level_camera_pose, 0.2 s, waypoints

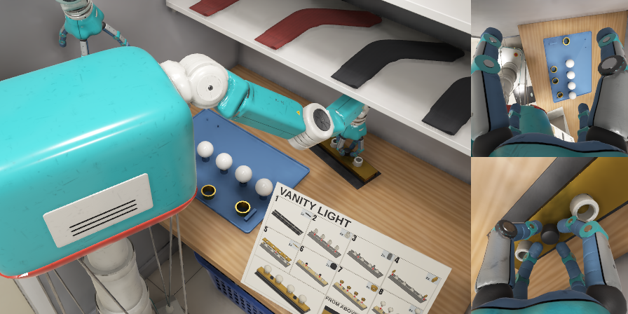R 374 1101 1055, 1 100 -2, 77 1 64, 30, tips 0 -21 123, 22 0 124, 0 22 123, -22 0 123. L -311 647 942, 0 93 37, 4 -37 93, 126, tips 0 73 123, 73 0 123, 0 -73 123, -73 0 123. Base. Camera 1157, 1 73 68, 100 -2 0
R594775514501600498577501564030t500500500i500500500m500500500r500500500 L422662486500593537504463593126t500500500i500500500m500500500r500500500 B500500500

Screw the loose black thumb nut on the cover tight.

R593775514501600498541502591030t500501500m500500499 L422662485500593537504463593126
